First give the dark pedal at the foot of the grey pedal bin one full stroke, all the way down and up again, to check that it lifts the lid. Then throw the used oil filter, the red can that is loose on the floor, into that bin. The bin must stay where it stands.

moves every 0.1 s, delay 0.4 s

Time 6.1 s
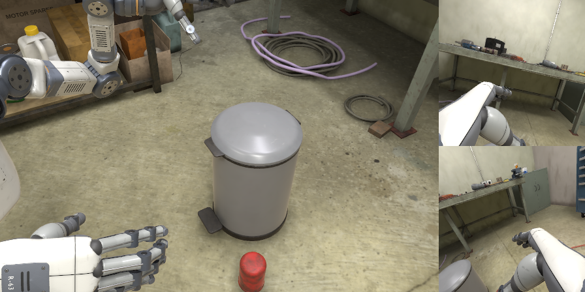C543 R469600315536556574593485467096t515488623i521606624m504606625r487607622l472604602e389617248 L497586429579548462442539429096t515512623i521394624m504394625r487393622l472396602e425635452

hold
Lt507496501i500497499m500499500
Lt537474501i501491496m500491499r500496499
Lt558443487i503475486m500478495r499487495l497496497
Lt551417467i505469479m500461482r497472485l494491493
Lt512410453i505470475m500464479r495469480l490484486
Lt487436463m500480487l491484485
Li501496496m501493494r498491492l494492492
Lt487490496i501499498m501501501l497497497
Lt493501505i501508507m500530517r501513510l499501500
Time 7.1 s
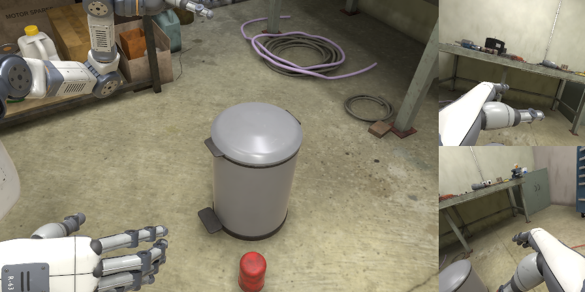C543 R469600315536556574593485467096t515488623i521606624m504606625r487607622l472604602e389617248 L497586429579548462442539429067t579447604i525367609m504363616r486373613l468392600e425635452

Lt491510513i502519515m500585512r503556521l502525513
Lt484517516i502523516m501605470r506597494l511567505
Lt478519512i502516510m501576442r507589454l516578472
Lt481512506i501508503m501528447r503549439l512554453
Lt490508504i501502500l507517460
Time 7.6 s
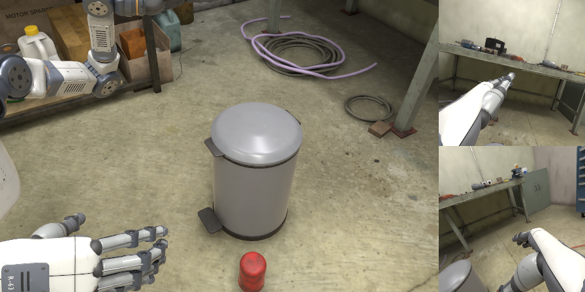C543 R469600315536556574593485467096t515488623i521606624m504606625r487607622l472604602e389617248 L497586429579548462442539429025t559399578i527362603m505356611r483360603l461382591e425635452

Lt497503500i500501500m500500493l503500484
Lt500502500i500499499r500499496l502499494
R500503500 L500503500l501499496
R500509500e500509500 L500509500t500501500l500499497e500509500
R500516500e501517500 L500516500e501515501
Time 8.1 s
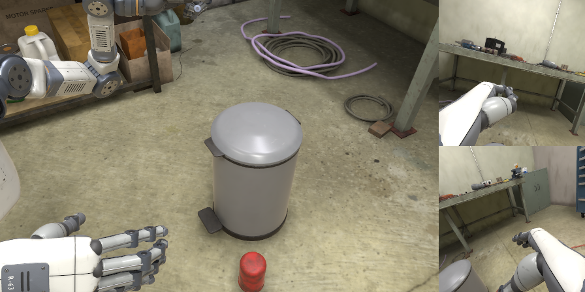C543 R469600315536556574593485467096t515488623i521606624m504606625r487607622l472604602e389617248 L497586429579548462442539429000t533420595i529390623m505460566r490463563l477464562e425635452

R500517500e501518500 L500517500e501516501
R500511500e501512500 L500511500e501511501
hold
hold
hold
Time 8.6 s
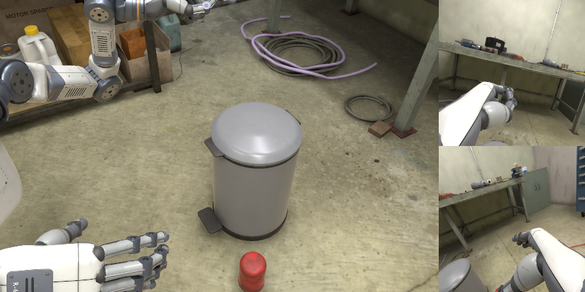C543 R469604315536557574593485467096t515488623i521606624m504606625r487607622l472604602e389621248 L497590429579548462442539429000t533422595i528393624m505460564r490462559l478463555e424639451

hold
hold
L498507502499500502500
L496515505499500504500
L494528508497500507500
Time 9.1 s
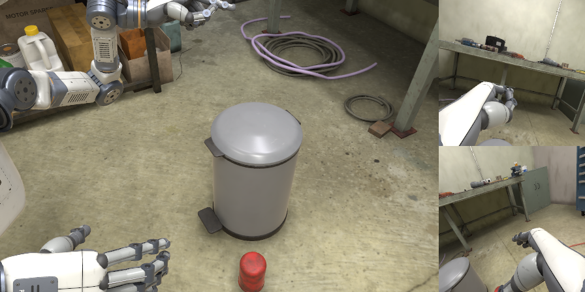C543 R469606315536556575593485467096t515488623i521606624m504606625r487607622l472604602e389624248 L497593429579548462442539429000t533422595i528393624m505460564r490462559l478463555e425642452

L491539511496500510500
L490545514496500512500
L489547514496500512500
L489548514496499513500e475521487
L489547514496499513500e474516489
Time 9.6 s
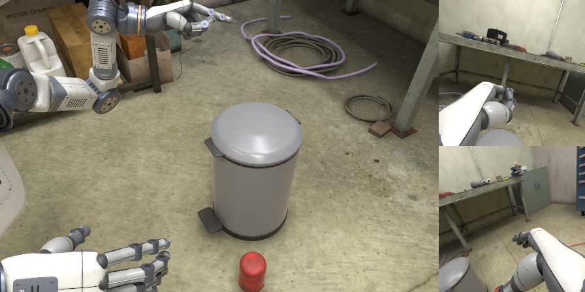C543 R469606315536556575593485467096t515488623i521606624m504606625r487607622l472604602e389624248 L495602431575553460439532428000t533422595i528393624m505460564r490462559l478463555e423646449

L489547514495500513500
L490548514495500512500
L490548512496500512500
L490549510496500512500
L491549508496499511500
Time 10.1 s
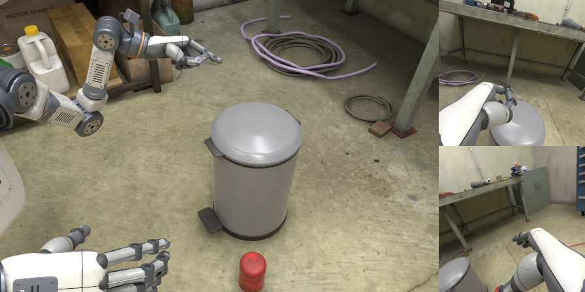C543 R469606315536556574593485467096t515488623i521606624m504606625r487607622l472604602e389624248 L488629439562565456434511425000t533422595i528393624m505460564r490462559l478463555e410659441

L492550505496499511500
L492550502496500511500
L493550499497500510500
L494550495497500509500
L494550492497500508500
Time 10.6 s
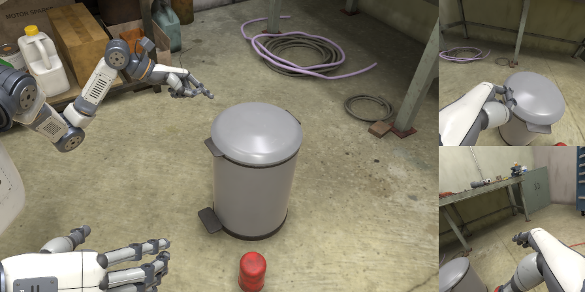C543 R469606315536556574593485467096t515488623i521606624m504606625r487607622l472604602e389624248 L482659444545573449435488425000t533422595i528393624m505460564r490462559l478463555e396666432

L495549489497500507500
L497548485498499506500e489504485
L498547482499499506500e485500494
L498546479498500505500e484496503
L500545476498500504500e487496503
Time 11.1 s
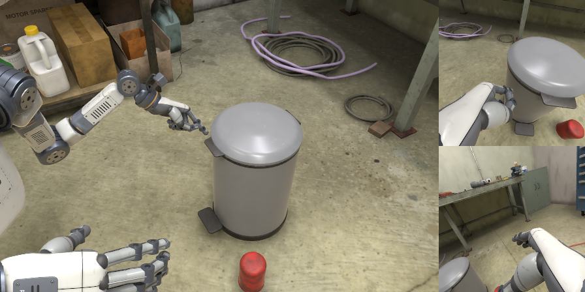C543 R469606315536556574593485467096t515488623i521606624m504606625r487607622l472604602e389624248 L478684442534576445438474426000t533422595i528393624m505460564r490462559l478463555e390669426

L501544473499500503500e492496504
L501542471500499502500e496499500
L501541470500499502500e499501497
L502537469e503502496
L503531471e505503495
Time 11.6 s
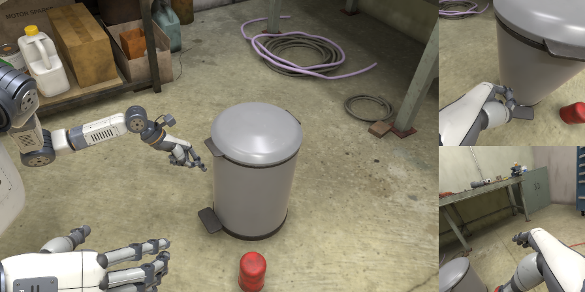C543 R469606315536556574593485467096t515488623i521606624m504606625r487607622l472604602e389624248 L476710430526577442441466427000t533422595i528393624m505460564r490462559l478463555e383669423

L502522478e504502498
L501513487e503500502
L501506495
L500501499499500500500
L500500500
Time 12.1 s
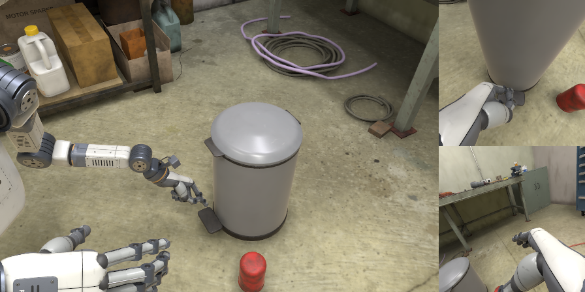C543 R469606315536556574593485467096t515488623i521606624m504606625r487607622l472604602e389624248 L477730414525578442442464427000t533422595i528393624m505460564r490462559l478463555e383669422

hold
L500501500
L500506501
L500513502
L500519503
L500523504
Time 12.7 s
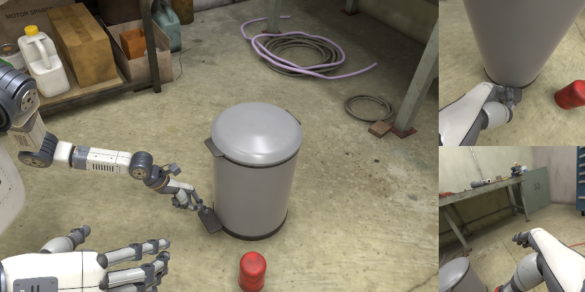C543 R469606315536556574593485467096t515488623i521606624m504606625r487607622l472604602e389624248 L477732411525577441442464427000t533422595i528393624m505460564r490462559l478463555e384669422

L500521503
L501515501
L500512500
L500510500
L500510500
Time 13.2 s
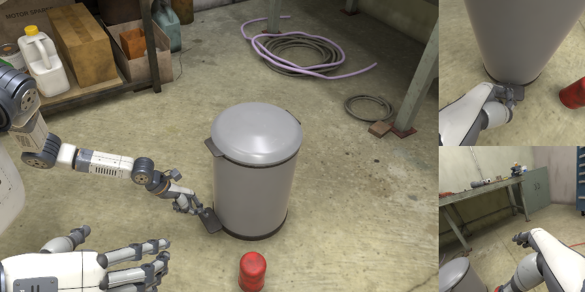C543 R469606315536556574593485467096t515488623i521606624m504606625r487607622l472604602e389624248 L477740413525577441442464427000t533422595i528393624m505460564r490462559l478463555e387670422

L499510500i500497498
L498513499i499496497
L497516498i498495497
L495518498i497494496
L494519498i494494496
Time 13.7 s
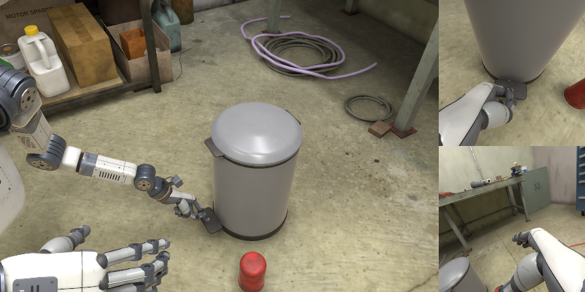C543 R469606315536556575593484467096t515488623i521606624m504606625r487607622l472604602e389624248 L477746413526577442441465427000t533422595i530394624m505460564r490462559l478463555e390671421

L494518498i491500497
L493517498i490498497
Li489499498
Li488499499
Li483501502
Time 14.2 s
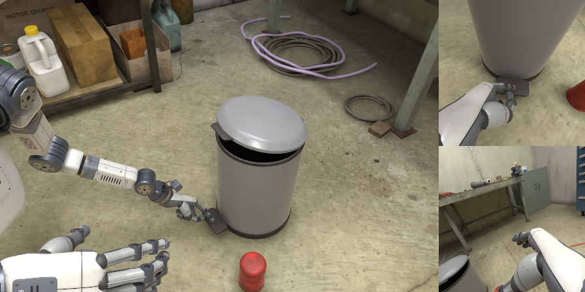C543 R469606315536556575593484467096t515488623i521606624m504606625r487607622l472604602e389624248 L479749413529577443440468427000t533422595i539389620m505460564r490462559l478463555e391671420

Li483502503
Li484503504
Li486504504
Li487505503
Li488506503
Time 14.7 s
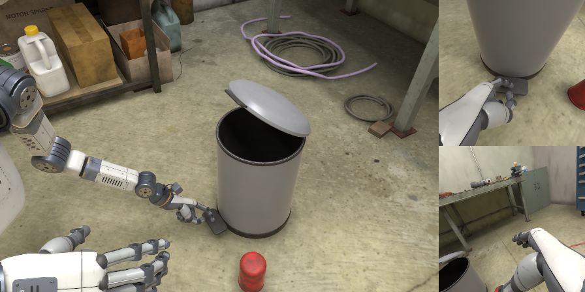C543 R469606315536556575593484467096t515488623i521606624m504606625r487607622l472604602e389624248 L479752413528577443440468427000t533422595i536386616m505460564r490462559l478463555e393672420

Li489507503
hold
Li492508503
Li495506502
Li497506502
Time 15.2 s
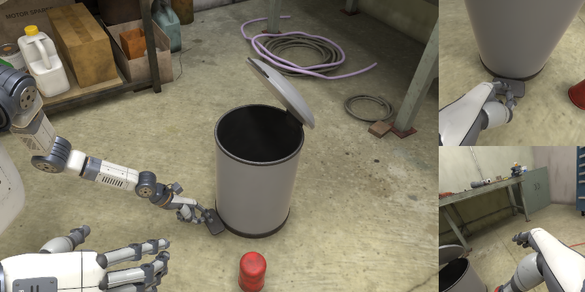C543 R469606315536556575593484467096t515488623i521606624m504606625r487607622l472604602e389624248 L478752413528577443440468427000t533422595i527386619m505460564r490462559l478463555e393672420

Li498505502
L495507498
L496508497i499505502
L496510497
L495511497
L494511497i497502501
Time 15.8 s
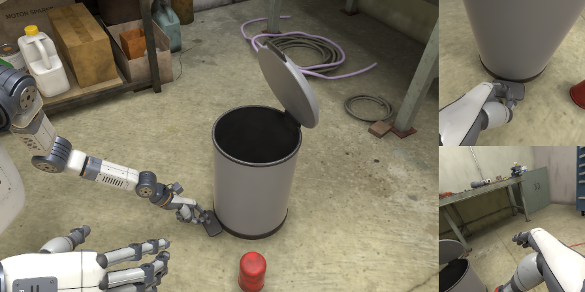C543 R469606315536556575593484467096t515488623i521606624m504606625r487607622l472604602e389624248 L478752414527578443441467427000t533422595i524390621m505460564r490462559l478463555e393671420

Li497500501
hold
hold
Li495497499
L495507497i494496498
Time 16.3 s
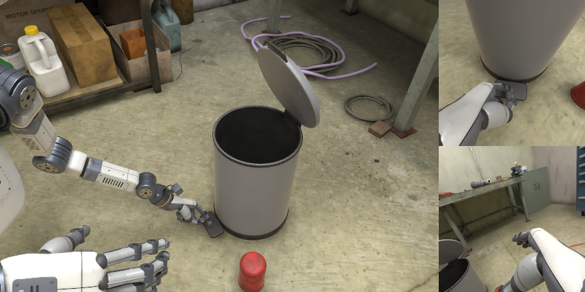C543 R469606315536556575593484467096t515488623i521606624m504606625r487607622l472604602e389624248 L478753414528578444440468426000t533422595i529393623m505460564r490462559l478463555e394672419

L495505497
L496502498i493499499
L496498499i493500500
L497495500i494501500
L499492501
L500490501i497500500
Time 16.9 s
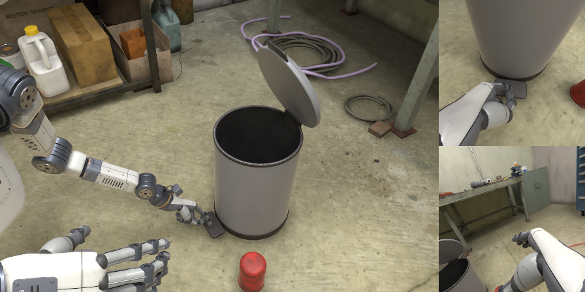C543 R469606315536556574593484467096t515488623i521606624m504606625r487607622l472604602e389624248 L478753413527577443440467427000t533422595i530390621m505460564r490462559l478463555e393672419

L500490500i499500500
L500491500i500499500
L501491500i501500500
L501491500i502499500
L501490500i502500500
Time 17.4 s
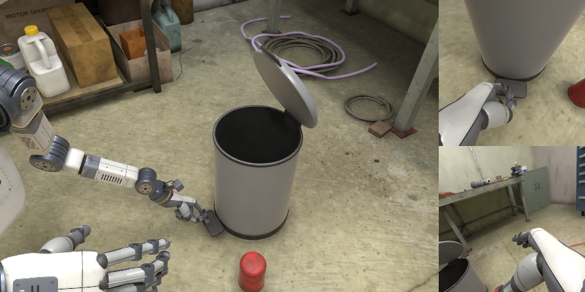C543 R469606315536556574593485467096t515488623i521606624m504606625r487607622l472604602e389624248 L477749413525577442441464427000t533422595i523390621m505460564r490462559l478463555e391671420

L500487500i505500500
L499483500
L501481500502500496500
L505481500505501490500
L506481501508502486500e487498498
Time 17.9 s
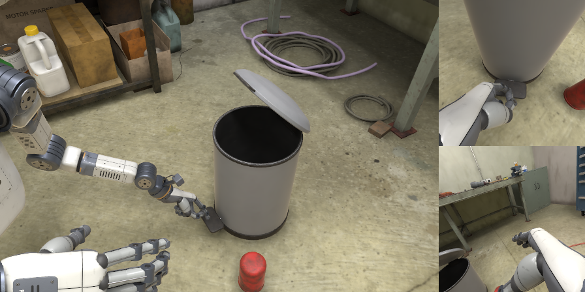C543 R469606315536556575593485467096t515488623i521606624m504606625r487607622l472604602e389624248 L478744413525577442442464427000t533422595i525390622m505460564r490462559l478463555e389671421

L506481502508502485500e486497500
L503479502508502484500e484497497
L500476502508502484500
L499475501508502484500
L498475501509502484500
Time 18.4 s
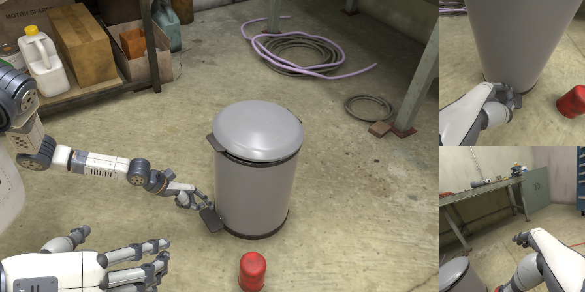C543 R469606315536556575593485467096t515488623i521606624m504606625r487607622l472604602e389624248 L480733414536577448436480426000t533422595i529390622m505460564r490462559l478463555e383670420

L498475502509502484500
L498475502508502484500
L498475502508502484500
L499475502508502484500
L499476502508502484500
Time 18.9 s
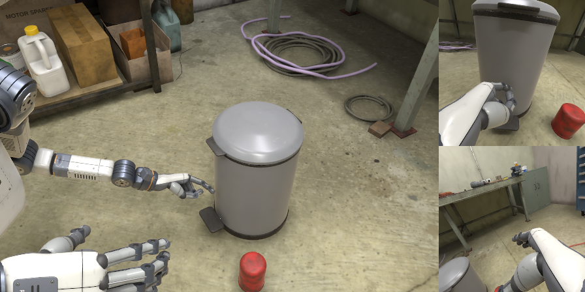C543 R469606315536556574593485467096t515488623i521606624m504606625r487607622l472604602e389624248 L481720415556571458431512428000t533422595i529390622m505460564r490462559l478463555e374668415

L499476501508502484500
L499477501508502485500e497499498
L499478501507502486500e498498503
L500482502506501488500e499499504
L500488501504501492500
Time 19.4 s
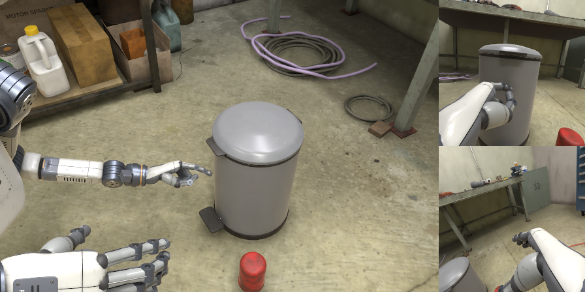C543 R469606315536556575593485467096t515488623i521606624m504606625r487607622l472604602e389624248 L481705416574557465437543435000t533422595i529390622m505460564r490462559l478463555e368667409

L500494500502501496500
hold
hold
L503497502
L507494505
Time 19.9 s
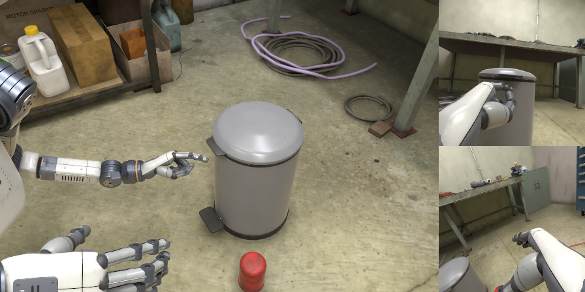C543 R469606315536556574593485467096t515488623i521606624m504606625r487607622l472604602e389624248 L481695417584544469446562442000t533422595i529390622m505460564r490462559l478463555e367666410

L509488506
L508482506
L506476505
L504472503
L507462504500498501500
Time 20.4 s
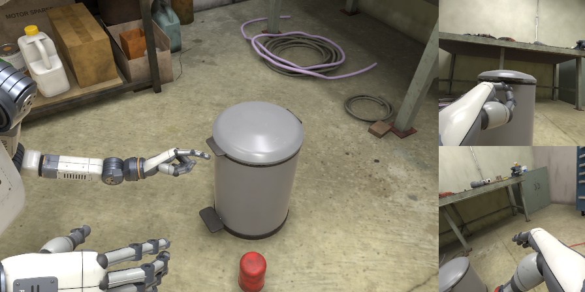C543 R469606315536556574593485467096t515488623i521606624m504606625r487607622l472604602e389624248 L483693418584544469447562443000t533422595i529390622m505460564r490462559l478463555e368667411

L511453505501497502500i501498499
L512449506502497502500i501497499
L513450506502497503500
L516451508501497503500i501497499
L519453510501496502500
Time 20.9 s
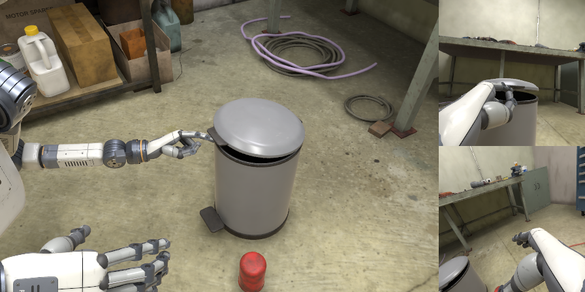C543 R469606315536556574593485467096t515488623i521606624m504606625r487607622l472604602e389624248 L487677421584545470447561442000t533422595i528392622m505460564r490462559l478463555e368666414

L523456512501496502500i501497498
L526458513501497503500
L529462515501497503500
L533464517501496503500
L535468518501496503500i501498500
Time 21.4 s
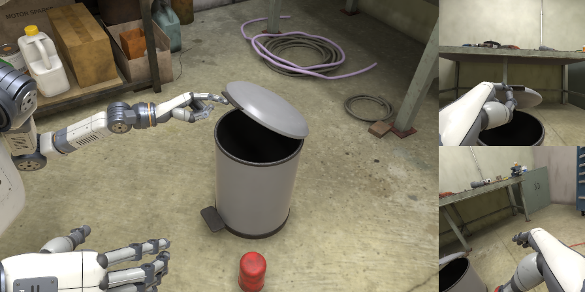C543 R469606315536556575593485467096t515488623i521606624m504606625r487607622l472604602e389624248 L496651426583550477447560440000t533422595i529391622m505460564r490462559l478463555e379669419

L537471519501497503500i500499500
L539474521502497502500i500499500
L541478522502496502500e541472515
L541483521501496502500
L541487521501497502500
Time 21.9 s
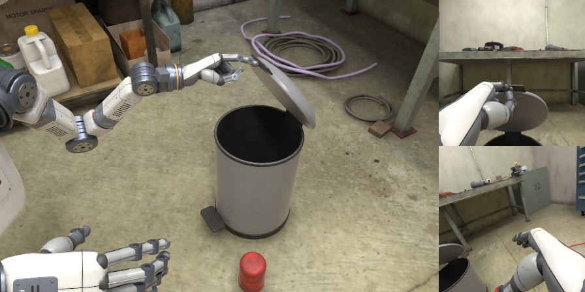C543 R469606315536556574593485467096t515488623i521606624m504606625r487607622l472604602e389624248 L514631435581556482447558438000t533422595i529390621m505460564r490462559l478463555e409666432

L535492517501498502500
L528496514501498502500
L518500508i499500500
L511501504i500501500
L505501501
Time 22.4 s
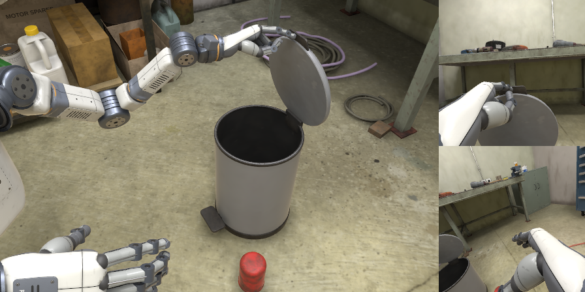C543 R469606315536556574593485467096t515488623i521606624m504606625r487607622l472604602e389624248 L536621447579560489448557437000t533422595i529390621m505460564r490462559l478463555e431651439

hold
L500501500
hold
L499500499
L495497497
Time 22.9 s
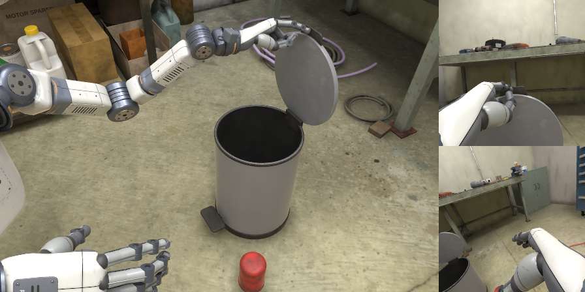C543 R469606315536556574593485467096t515488623i521606624m504606625r487607622l472604602e389624248 L543620451579561490448557437000t533422595i529390621m505460564r490462559l478463555e437645439

L488493493
L478493484499500501500
L470498476497501503500
L470511472496503506500
L473524470495504507500
L476531469493504508500e483518494
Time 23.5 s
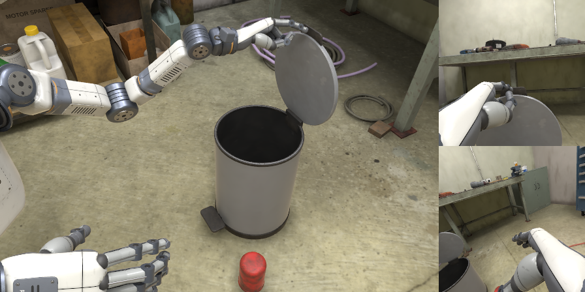C543 R469606315536556574593485467096t515488623i521606624m504606625r487607622l472604602e389624248 L541619449579561490448557436000t533422595i529390621m505460564r490462559l478463555e436646440

L478533469493504508500
L479534469493505508500
L478535469493505508500
L479534470494504508500
L481534471494504508500
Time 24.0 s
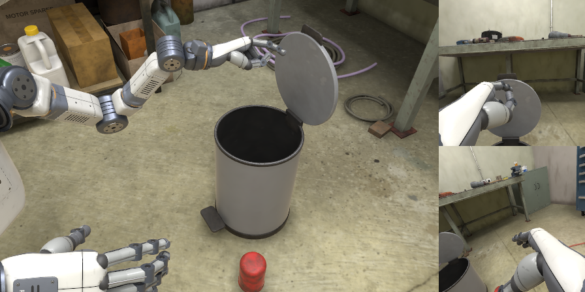C543 R469606315536556574593485467096t515488623i521606624m504606625r487607622l472604602e389624248 L525626434572567481440546434000t533422595i529390621m505460564r490462559l478463555e429655437

L482537472494504508500
L483540472494504507500e476513489
L486541474495503506500e476511489
L489542476496503506500
L492544478496503505500
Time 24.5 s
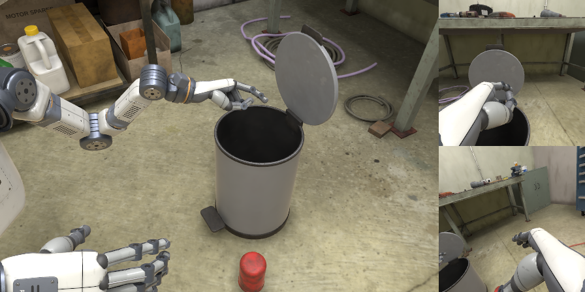C543 R469606315536556574593485467096t515488623i521606624m504606625r487607622l472604602e389624248 L513645417560573468430529435000t533422595i529390621m505460564r490462559l478463555e419664430

L494546479496502504500
L497548481497502503500
L500548483498502503500
L503549486
L505549488499500502500e495502490
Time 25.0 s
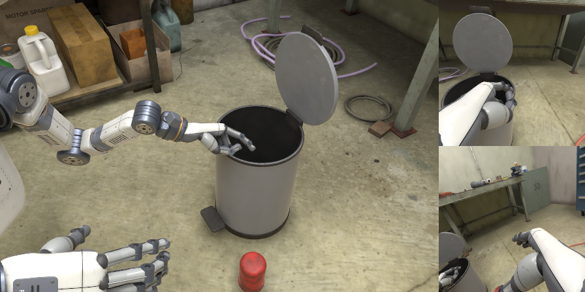C543 R469606315536556574593485467096t515488623i521606624m504606625r487607622l472604602e389624248 L505668402549576457424514437000t533422595i529390621m505460564r490462559l478463555e406670423

L507550489499500501500e501500498
L509548491e506500498
L509545493e509501497
L508541493e511501494
L506530495e510501495
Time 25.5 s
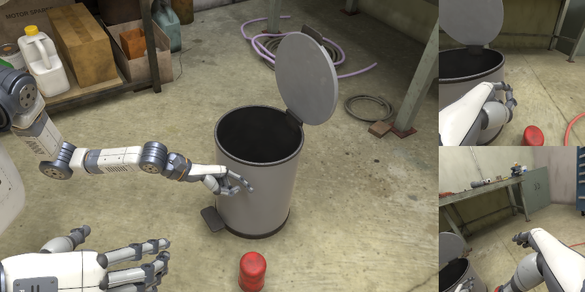C543 R469606315536556574593485467096t515488623i521606624m504606625r487607622l472604602e389624248 L505695393544576453421508439000t533422595i529390621m505460564r490462559l478463555e399673415

L503518497e507500499
L502508500
hold
L500500500
hold
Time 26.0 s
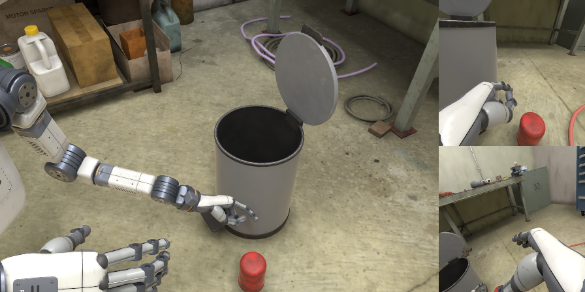C543 R469606315536556574593485467096t515488623i521606624m504606625r487607622l472604602e389624248 L509718389544576453421508439000t533422595i529390621m505460564r490462559l478463555e403673414

hold
Lt499507508i499500501m500501504
Lt497527522i496501502m500498525r500505510l501502503
Lt491561532i493506504m499474553r499491545l501503526
Lt486572523i493505502m499441555r496455562l498480550
Lt487559509i496503501m499443536r498429549l493441546
Lt489539496m500462510r498438520l493432523
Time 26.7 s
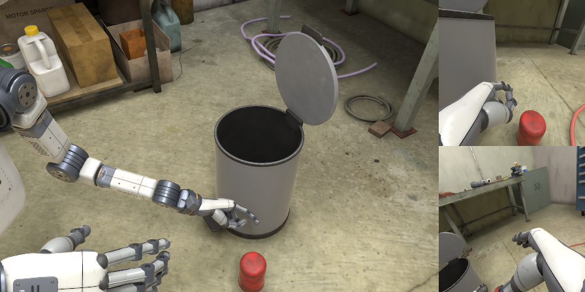C543 R469606315536556574593485467096t515488623i521606624m504606625r487607622l472604602e389624248 L509720389544576453421508439000t533423596i529390621m505460564r490462559l478463555e404673414

Lm500481500l497455501
Lt497510497m500489499r500489498l499481493
Ll500493496
hold
hold
